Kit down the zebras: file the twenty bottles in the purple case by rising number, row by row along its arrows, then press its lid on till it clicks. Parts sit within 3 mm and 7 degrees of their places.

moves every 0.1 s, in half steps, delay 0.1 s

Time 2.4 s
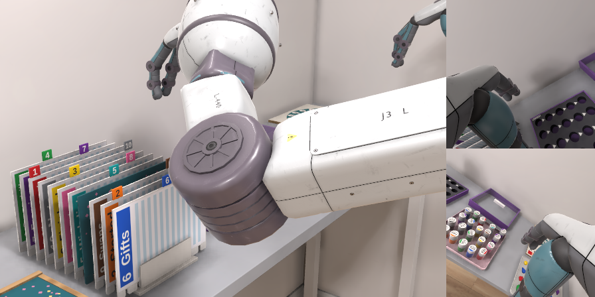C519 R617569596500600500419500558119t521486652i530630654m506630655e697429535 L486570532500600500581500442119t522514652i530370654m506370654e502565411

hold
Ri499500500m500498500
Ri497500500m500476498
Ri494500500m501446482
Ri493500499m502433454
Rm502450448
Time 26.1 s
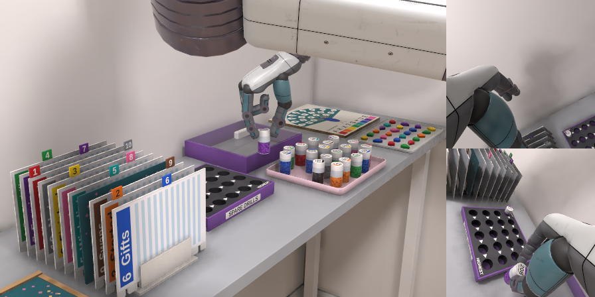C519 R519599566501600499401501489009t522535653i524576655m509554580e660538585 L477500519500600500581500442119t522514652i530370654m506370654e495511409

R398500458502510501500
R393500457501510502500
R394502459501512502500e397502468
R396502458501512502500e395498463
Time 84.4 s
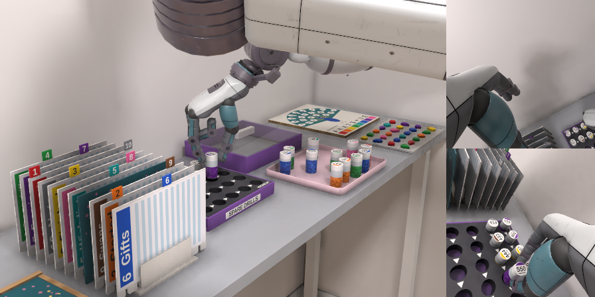C519 R494611558500600500400500490010t521535653i524576655m509555579e632546577 L478500519500600500581500442119t522514652i530370654m506370654e495511409

hold
R501502502
R501506502e498494501
R500512500
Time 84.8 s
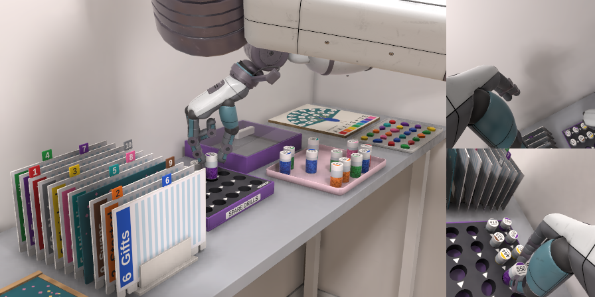C519 R494611558500600500400500490010t522535653i524576655m509556578e632546577 L478500519500600500581500442119t522514652i530370654m506370654e495511409

R500512500
R500508500
hold
hold
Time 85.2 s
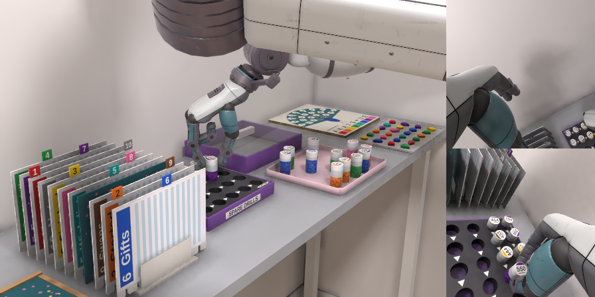C519 R494613558500600500400500490010t522535653i524576655m509556578e632546577 L478500519500600500581500442119t522514652i530370654m506370654e495511409

hold
R500518500t501509498i501491498
R500534500t500501500i500499500
R500530500t500499500i500501500
hold
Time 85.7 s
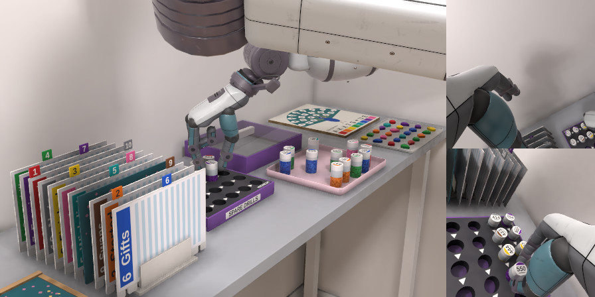C519 R494615558500600500400500490011t522535653i524576655m509556578e632548577 L478500519500600500581500442119t522514652i530370654m506370654e495511409

Rt500499500i500501500
hold
R501496498t500495500i499505500m500500501
R500490500t500491500i498512499m500499506
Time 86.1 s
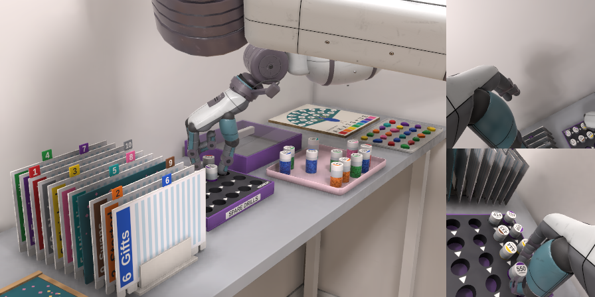C519 R494618558500600500400500490014t521533653i524578655m509556578e632548576 L478500519500600500581500442119t522514652i530370654m506370654e495511409

R500468500t500493500i499510499m500499507
R505448503t500497500m500500507
R530448516t500501500m499500507e530470516
R562466532m499500507
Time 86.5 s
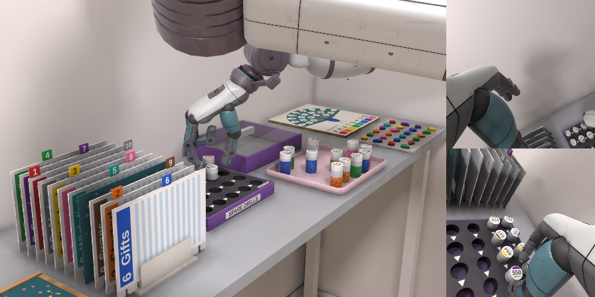C519 R494612558499600500400499490026t521526653i522589654m509555585e633546577 L477500519500600500581500442119t522514652i530370654m506370654e495511409

R582482544500502500500m500499506
R592494548499504498500m500500503
R594500549499504498500e594490520
R593502547m500500501e593490516
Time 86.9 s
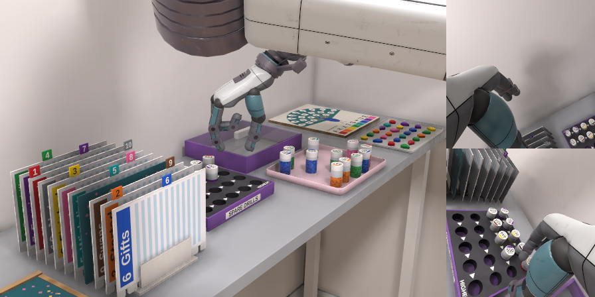C519 R510607567500600501400500492025t521527653i523589654m509554592e648543582 L478500519500600500581500442119t522514652i530370654m506370654e495511409

R593500547498504499500e591488512
R593502547e592490508
R594500549500504500500e591488504
R594502549e590488500
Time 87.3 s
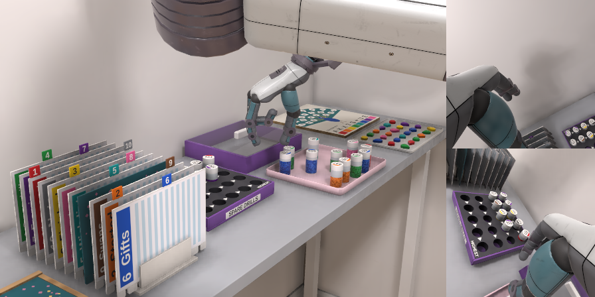C519 R529607576500600500400500494025t521527653i523589654m509554593e668540585 L478500519500600500581500442119t522514652i530370654m506370654e495511409

R592500550499502498500
R592500548499504498500
R592500548
R593500547499504498500
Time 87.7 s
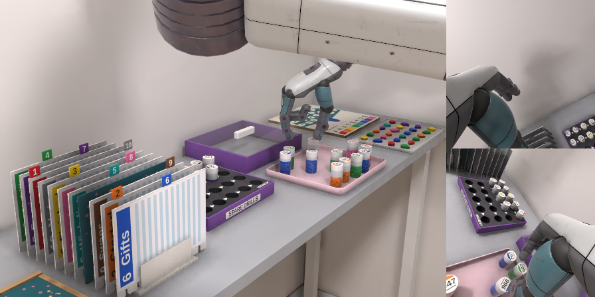C519 R549607587500600501400500497025t521527653i523589654m509554593e688538584 L478500519500600500581500442119t522514652i530370654m506370654e495511409

R594500549
R592504548498502501500
R585514546498502501500e568484482
R572524539500504500500e554486484
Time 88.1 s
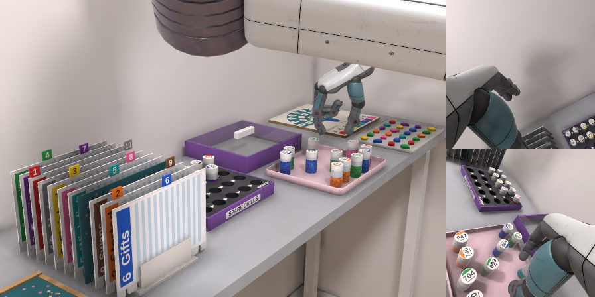C519 R569607597500600500400500499025t521527653i523589654m509554593e705535580 L478500519500600500581500442119t522514652i530370654m506370654e495511409

R542518523e531490491
R515510508499500498500
hold
hold
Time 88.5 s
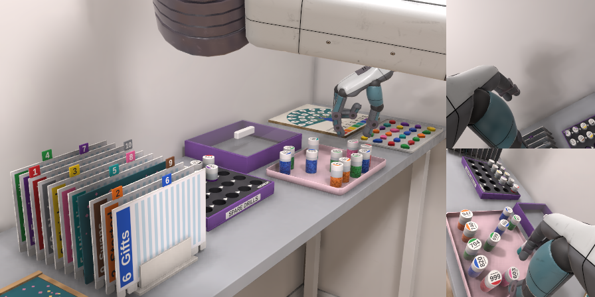C519 R579610602499600500400499500025t521527653i523589654m509554593e713533578 L478500519500600500581500442119t522514652i530370654m506370654e495511409

R499516498t500502500
R499532498t500505500i500497500
R500538500t500505500
R499530502t500505500i500497501
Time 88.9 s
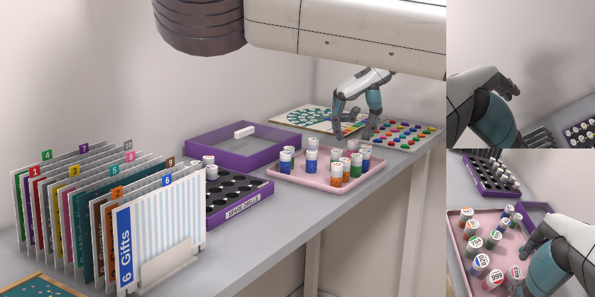C519 R579614602500600500400500500023t522529653i523589654m509554593e712534578 L478500519500600500581500442119t522514652i530370654m506370654e495511409

R500518500t500504500i500497500
Rt500504500i500496500
Rt500504500i501494500
Rt499504500i500496500
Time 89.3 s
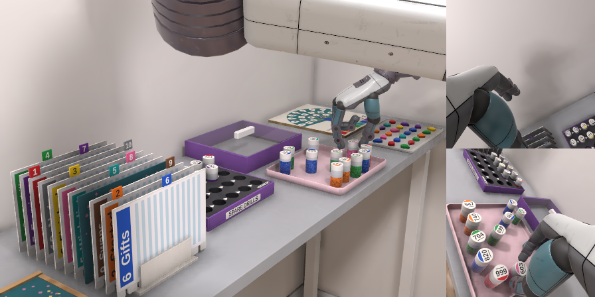C519 R579618602500600500400500500015t522534653i523585655m509554593e711535579 L478500519500600500581500442119t522514652i530370654m506370654e495511409

Rt499504500i500495500
Rt500501500i501495500
R498496501t501505499i501494499m500500499
R500478500t502512496i502488496m500500496
